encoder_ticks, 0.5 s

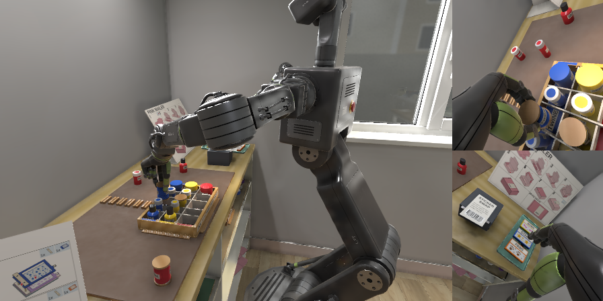R joints 53 84 -41 127 -97 68 -161, 402 -301 1050, -1 -1 -100, 92 40 -1, 96, tips 15 -12 123, 21 106 124, 4 106 125, -13 107 122, -28 104 102. L joints 90 98 -111 118 74 -36 9, 375 408 904, -1 0 -100, -96 28 1, 29, tips 14 -23 124, 24 -67 126, 7 -67 125, -10 -42 56, -22 -41 51. Torso joints 442. Base. Camera -265 911 1301, 57 -76 -33, -80 -60 0
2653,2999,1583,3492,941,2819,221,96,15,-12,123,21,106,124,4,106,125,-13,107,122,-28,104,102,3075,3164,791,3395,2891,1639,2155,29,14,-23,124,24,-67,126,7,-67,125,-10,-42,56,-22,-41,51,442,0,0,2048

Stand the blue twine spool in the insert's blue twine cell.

2653,2999,1583,3492,941,2819,221,96,15,-12,123,21,106,124,4,106,125,-13,107,122,-28,104,102,3069,3171,783,3396,2906,1665,2143,15,16,-35,122,22,-58,124,6,-63,123,-10,-42,56,-21,-41,51,442,0,0,2048
